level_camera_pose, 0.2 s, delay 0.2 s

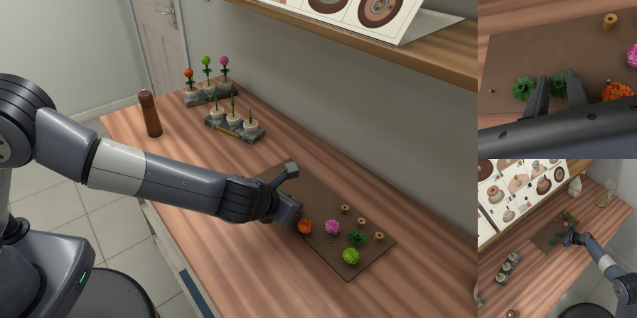R 97 539 455, 54 67 51, 69 0 -72, 24. Base. Camera 568, -3 66 75, 100 4 0
R524635364554567551569500428024 B500500500

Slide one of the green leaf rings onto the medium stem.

R524635364554567551569499428010
